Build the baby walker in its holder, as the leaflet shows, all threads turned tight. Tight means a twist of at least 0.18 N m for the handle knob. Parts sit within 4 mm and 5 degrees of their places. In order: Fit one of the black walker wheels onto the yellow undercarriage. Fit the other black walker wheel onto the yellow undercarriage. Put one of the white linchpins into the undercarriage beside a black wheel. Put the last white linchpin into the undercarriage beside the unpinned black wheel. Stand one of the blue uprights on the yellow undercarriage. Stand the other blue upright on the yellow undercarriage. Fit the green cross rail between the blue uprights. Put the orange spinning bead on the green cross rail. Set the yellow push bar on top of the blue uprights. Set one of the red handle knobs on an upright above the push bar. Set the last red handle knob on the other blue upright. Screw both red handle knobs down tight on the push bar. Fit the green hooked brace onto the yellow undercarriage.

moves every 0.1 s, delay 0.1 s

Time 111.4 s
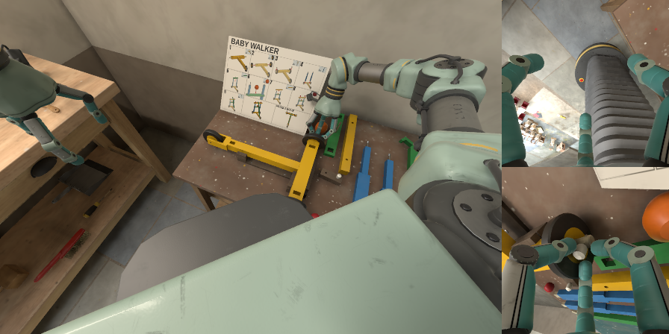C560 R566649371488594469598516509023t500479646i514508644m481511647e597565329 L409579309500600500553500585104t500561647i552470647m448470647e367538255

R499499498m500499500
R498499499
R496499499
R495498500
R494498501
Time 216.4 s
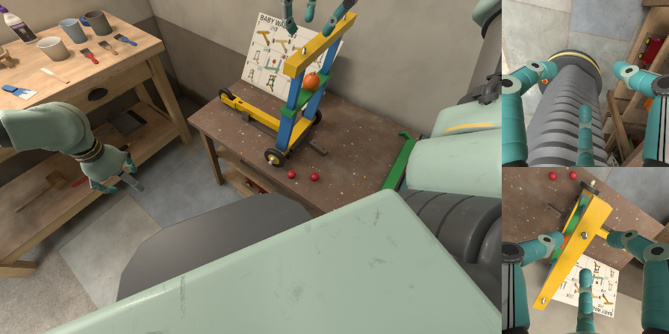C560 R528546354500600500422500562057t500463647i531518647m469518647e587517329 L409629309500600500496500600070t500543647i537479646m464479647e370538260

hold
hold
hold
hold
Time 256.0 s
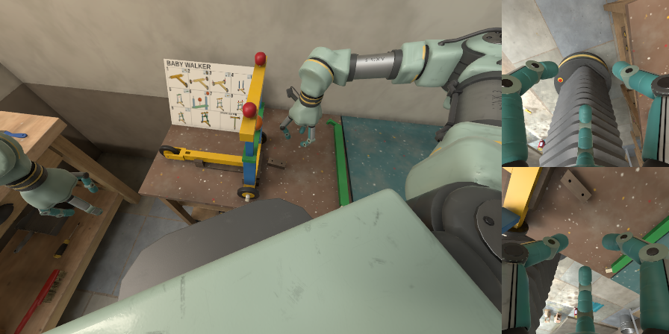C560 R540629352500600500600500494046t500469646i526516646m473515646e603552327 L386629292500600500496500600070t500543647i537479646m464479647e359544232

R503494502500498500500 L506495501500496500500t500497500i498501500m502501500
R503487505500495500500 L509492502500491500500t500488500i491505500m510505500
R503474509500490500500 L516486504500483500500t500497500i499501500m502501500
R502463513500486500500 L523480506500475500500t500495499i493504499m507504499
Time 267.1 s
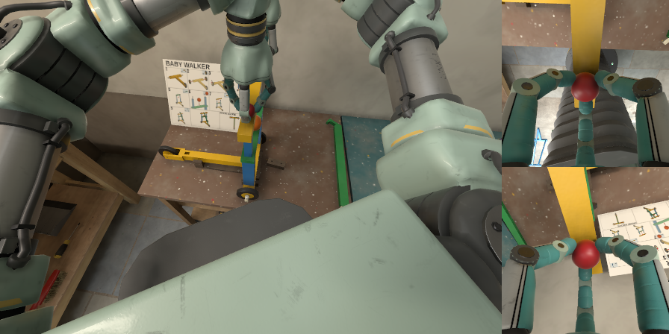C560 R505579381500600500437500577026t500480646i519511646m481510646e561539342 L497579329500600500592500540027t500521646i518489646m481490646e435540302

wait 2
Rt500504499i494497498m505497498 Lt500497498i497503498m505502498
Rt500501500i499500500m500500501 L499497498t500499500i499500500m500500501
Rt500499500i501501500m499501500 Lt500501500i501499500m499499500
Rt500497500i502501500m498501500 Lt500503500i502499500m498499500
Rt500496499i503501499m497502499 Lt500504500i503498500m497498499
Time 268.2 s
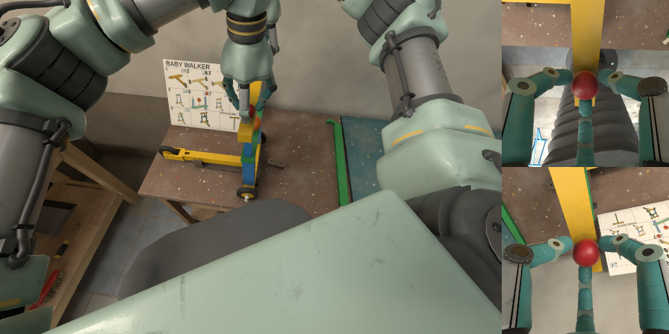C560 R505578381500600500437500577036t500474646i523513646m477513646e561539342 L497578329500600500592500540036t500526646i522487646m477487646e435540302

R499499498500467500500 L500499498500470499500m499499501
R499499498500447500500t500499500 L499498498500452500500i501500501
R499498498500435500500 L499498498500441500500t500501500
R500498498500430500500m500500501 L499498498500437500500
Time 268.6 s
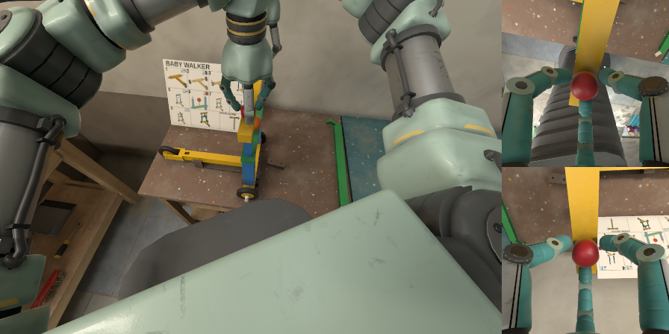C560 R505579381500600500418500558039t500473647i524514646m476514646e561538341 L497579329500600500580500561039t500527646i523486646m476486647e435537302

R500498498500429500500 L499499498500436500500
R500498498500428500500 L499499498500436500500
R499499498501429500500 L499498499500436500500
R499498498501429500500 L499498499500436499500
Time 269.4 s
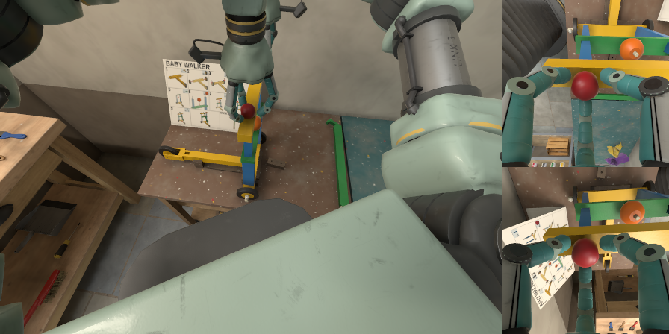C560 R505579381500600500442500419039t500472647i524514646m476514647e562530340 L497579329500600500453500588040t500528646i524486647m476486647e435517296

R499498498500429500500 L500499498500436500500
R500499498500429500500 L499499498500436500500
R500498498500429500500 L499499498500436500500e509485492
R500498498501429500500 L499498499500436500500e505493496
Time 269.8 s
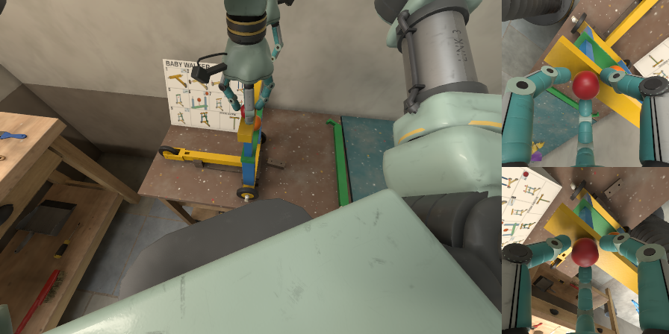C560 R505579381500600499517499401039t500472647i524514646m476514647e561527339 L497579329500600500407500536040t500528646i524486647m476486647e438508292

R499499498500428500500 L499498498500436500500e501502501
R499498498500428500500 L499499499500436500500e500504502
R499499498500428500500 L499499498500436500500e500504502
R500498498500429500500 L499499498500436500500e500504502
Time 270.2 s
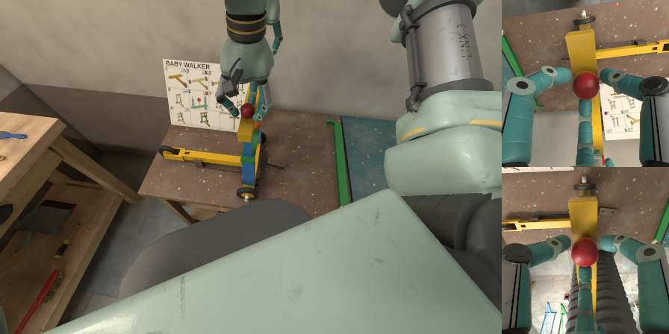C560 R505578381500600500582500443039t500472647i524514646m476514647e561525338 L497578329500600500406500466040t500528646i524486647m476486647e439506291

R500499498500429500500 L499499498500436500500e501502501
R500498498500429500500 L500498498500436500500e501502502
R499498498500428500500 L499499498500436500500e500503502
R499498498500428501500 L500498498500436500500e501503502
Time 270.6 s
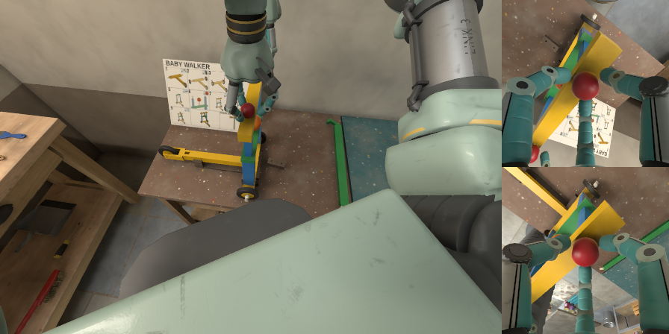C560 R505578381500600500598500518039t500472647i524514646m476514647e561523338 L497578329500600500450500413040t500528646i524486647m476486647e439506291

R499499498500428500500 L499499498500436500500e500503502
R499499498500429500500 L499499498500436500500e501502501
R500498498500429500500 L499499499500435500500e501502501
R500498498500441500500 L499499498500446500500e501501501
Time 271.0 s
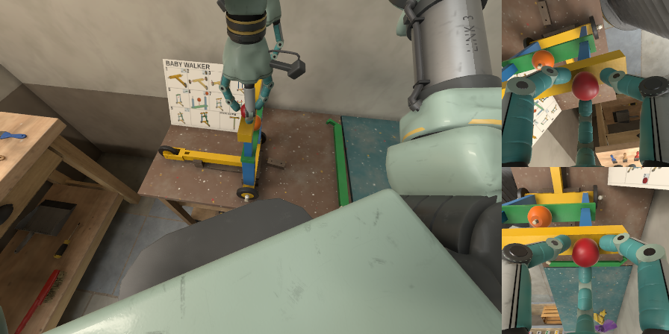C560 R505578381500600500556500583039t500472647i524514646m476514647e561521337 L497578329500600500519500402040t500528646i524486647m476486647e439506291

R500498498500461500500 L500498498500465500500
L500498498
R499499498
hold
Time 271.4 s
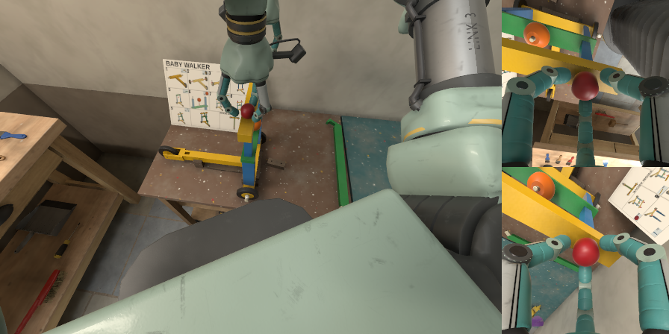C560 R505578381500600500507500600039t500472647i524514646m476514647e560520337 L497579329500600499562500421040t500528646i524486647m476486647e440505290

hold
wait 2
L498499498
R500500498
hold
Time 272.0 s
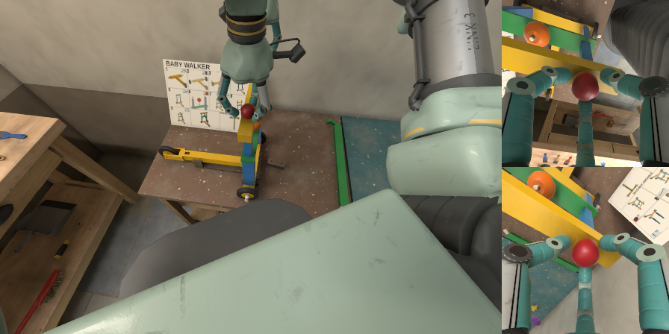C560 R505579381500600500506500600039t500472647i524514646m476514647e560520337 L497579329500600500562500422040t500528646i524486647m476486647e440505290

hold
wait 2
Rt500508500i494497501m508496500 Lt500492501i492504500m508504500
Rt500512500i491495501m510494500 Lt500489501i490506500m510506500
Rt500506500i495497500m502499499 Lt500494500i498501499m505503499
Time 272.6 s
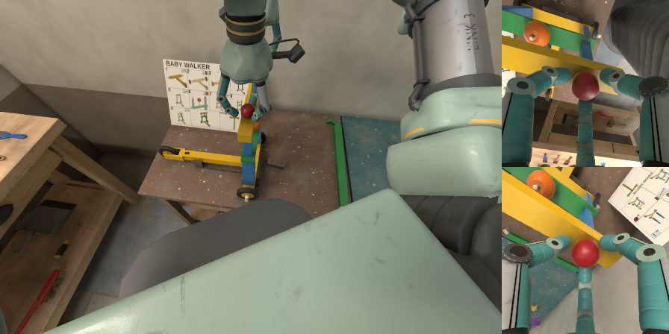C560 R505579381500600500506500600037t500474647i523513646m477513647e560520337 L497579329500600499562500422037t500526647i523487647m477487647e439505290

Rt500503498i495497497m505497497 Lt500497498i494503497m505503497
Rt500505496i491495494m510494494 Lt500495496i491505495m508505495
Rt500505497i493495496m509495496
R499497498500512500500i493496497 L499498498501511500500m507504497
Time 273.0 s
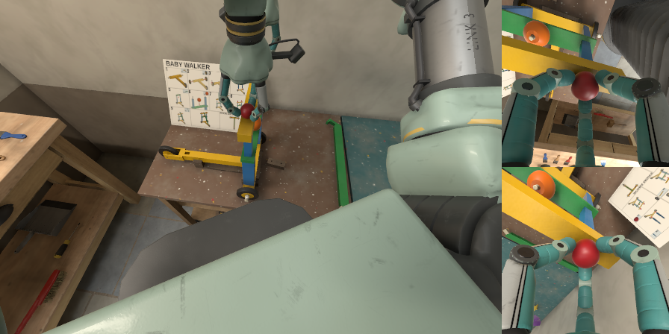C560 R505579381500600500506500600027t500479646i519511646m481510646e560521337 L497579329500600499562499422028t500522647i519489647m481489646e439505290

R499497497500533500500 L499498498501530500500
R499497497500553500500 L499498498501549500500
R499497497500565500500i492496497 L499498498500560500500i493506497m508503497
R499497498501570500500 L499498498500564500500
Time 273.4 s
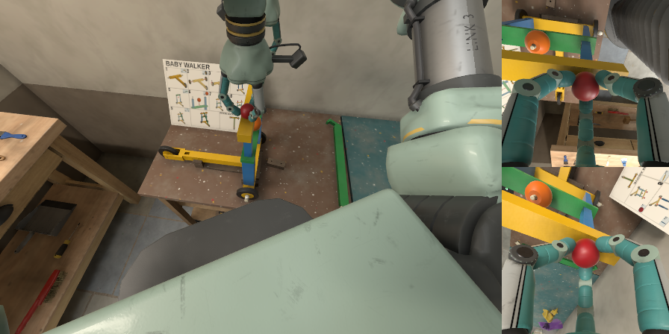C560 R505579381500600500533500595027t500479646i520511646m482511646e560521337 L497579329500600500541500409027t500522646i518489646m481490646e437508292

R499497498501571500500t500506498i491496496m507495497e499510503 L499498498500565500500t500494498
R500497498501572500500i490496496m508494497 L500498498500565500500i492507496m510504496
R500498497500572500500t500508497i489495495m509494496 L500498498500566500500
R500498497500572500500 L500498498500566500500t500492497i490508495m511505495e498535512
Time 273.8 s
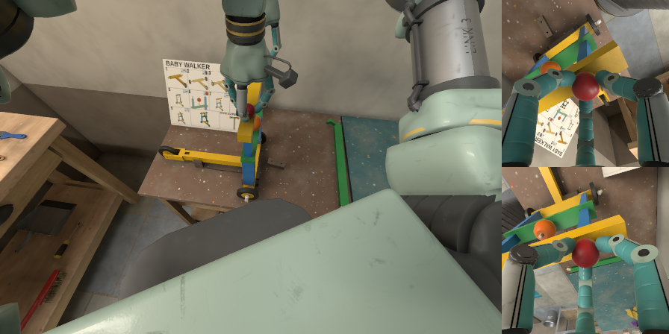C560 R505579381500600500589500545027t500479646i520511646m482510646e561523337 L497579329500600500472500404027t500522646i518489647m481490646e435517296

R500497498500571500500 L500498498500566500500
R499497498500571500500 L499498498500565500500
R499497498500571500500 L499498498501565500500e503533510
R499497497500572500500 L499498498501565500500
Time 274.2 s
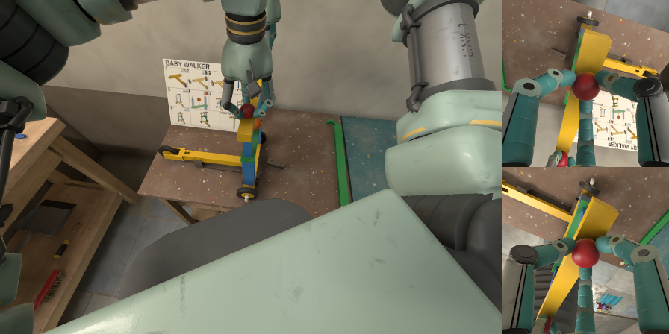C560 R505579381500600500595500468026t500479646i520511646m482510646e561525338 L497579329500600500415500447027t500522646i518489646m482490646e434527299

R500497497500572500500 L500498497501566500500
R500497497500572500500 L499498497500566500500
R499497498500571500500 L500498497500566500500e505519504
R499497498500571500500 L500498498500565500500e503511502
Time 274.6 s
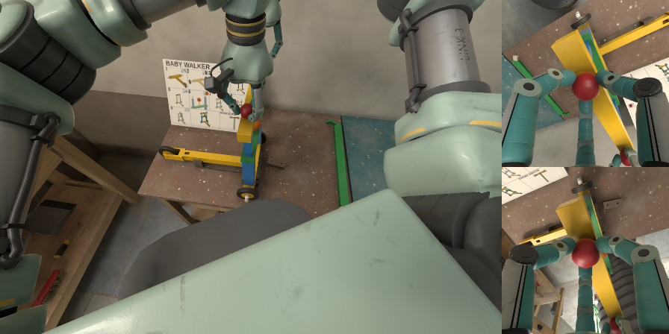C560 R505579381500600500544500410026t500479646i520511646m482510646e562527339 L497579329500600500401500517027t500522646i518489646m482490646e434537301

R499497498500572499500 L499498498500565500500e503503501
R499497497500572499500 L499498498500566500500e503503501
R499498497500572499500 L499497498500566500500e501503500
R499498497500571500500 L499497498501566499500e501504501
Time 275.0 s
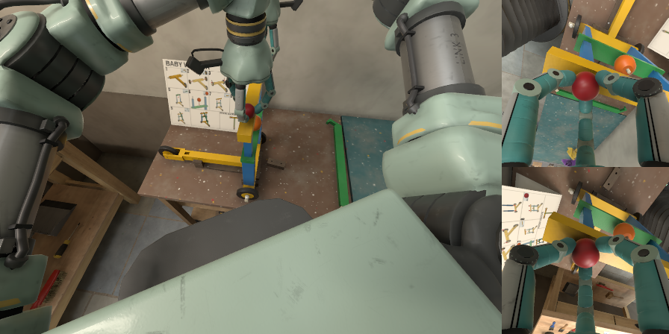C560 R505579381500600500467500406026t500479646i520511646m483510646e562529339 L497579329500600499437500578027t500522646i518489646m482490646e435539302

R499498498500571500500 L499497498501566499500e499501500
R500497497500571500500 L499497498501566499500e501502501
R500497498500572500500 L499498498500566500500i491508495m511504496e503502501
R500497497500572500500 L500497497500566500500e503503501
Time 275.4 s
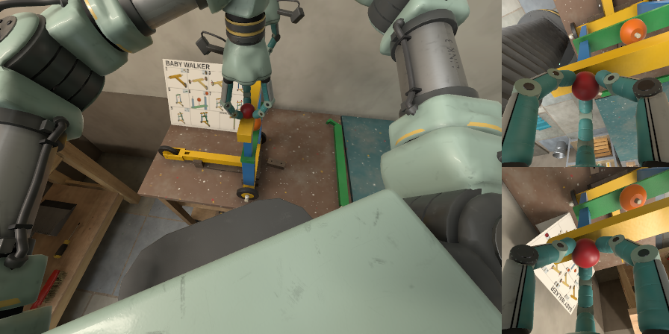C560 R505579381500600500410500456026t500479646i520511646m483510646e562532340 L497579329500600500505500600027t500522646i518489646m482490646e435539302

R499498497500572500500 L500497497500566500500e501502500
R499497497500571500500 L500497497501566500500e500502500
R499497498500571500500 L499498498501566500500e500500500
R499497498500560500500 L499498498501555500500
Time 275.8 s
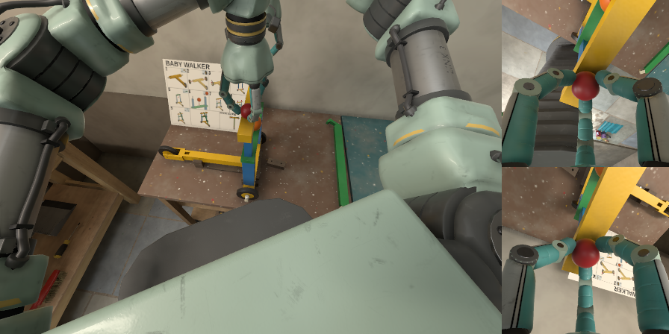C560 R505579380500600500406500533026t500479646i520511646m483510646e561536341 L497579328500600500571500571027t500522646i519490646m482490647e435539302

R499497498500539500500 L499498498500535500500
Rm508493496
L499497498500505500500
hold
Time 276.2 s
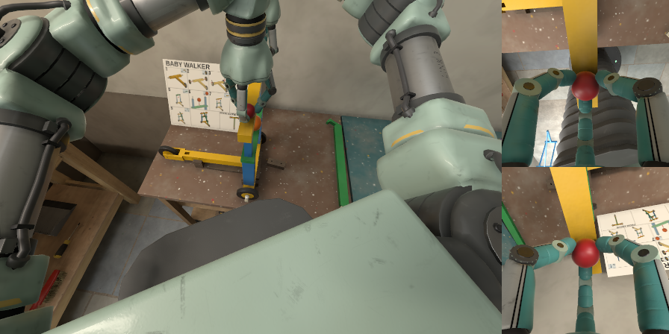C560 R505579381500600500435500576026t500479646i520511646m482510646e561538341 L497579329500600500595500530027t500522646i519490646m482490647e435540302

hold
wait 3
R500496497 L499496497
hold
hold
